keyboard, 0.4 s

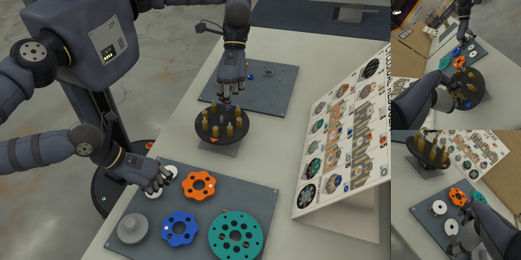R -180 674 441, 0 100 0, 99 0 -10, 32, tips 15 15 108, 16 79 109, 6 43 75, -10 40 66, -22 39 60. L 36 590 672, 2 100 -7, 27 6 96, 6, tips 15 -36 124, 24 -57 125, 6 -56 126, -10 -43 56, -22 -42 51. Base. Camera 707, -7 73 68, 100 9 0

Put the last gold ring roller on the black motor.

L> f10 x6
